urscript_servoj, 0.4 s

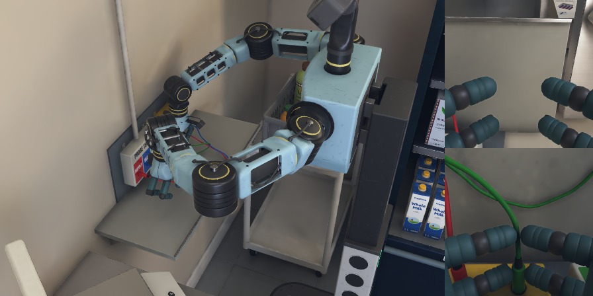R joints 89 5 -109 63 95 -71 -31, 535 2 63, 4 0 -100, 1 100 0, 2, tips 19 -9 109, 19 9 109, -19 12 108, -19 -13 108. L joints 107 72 -113 119 91 -82 -45, 413 297 146, 0 0 -100, 0 100 0, 32, tips 19 24 109, 19 -24 109, -19 -24 109, -19 24 109. Torso joints 850. Camera -161 1224 1152, 32 -72 -62, -92 -40 -1
servoj([1.5477, 0.0795, -1.8989, 1.1071, 1.6641, -1.2427, -0.5421]) # right
rq_move(251) # right
set_thumb([0.019, -0.009, 0.109]) # right
set_index([0.019, 0.009, 0.109]) # right
set_middle([-0.019, 0.012, 0.108]) # right
set_ring([-0.019, -0.013, 0.108]) # right
servoj([1.8696, 1.2623, -1.9682, 2.0714, 1.5943, -1.4285, -0.7778]) # left
rq_move(183) # left
set_thumb([0.019, 0.024, 0.109]) # left
set_index([0.019, -0.024, 0.109]) # left
set_middle([-0.019, -0.024, 0.109]) # left
set_ring([-0.019, 0.024, 0.109]) # left
set_torso([0.850])

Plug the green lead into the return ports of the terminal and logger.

servoj([1.5899, 0.1272, -1.8865, 1.2070, 1.6659, -1.2644, -0.4963]) # right
rq_move(183) # right
set_thumb([0.019, -0.024, 0.109]) # right
set_index([0.019, 0.024, 0.109]) # right
set_middle([-0.019, 0.024, 0.109]) # right
set_ring([-0.019, -0.024, 0.109]) # right
servoj([1.8689, 1.2611, -1.9685, 2.0715, 1.5937, -1.4277, -0.7768]) # left
rq_move(182) # left
set_index([0.019, -0.025, 0.109]) # left
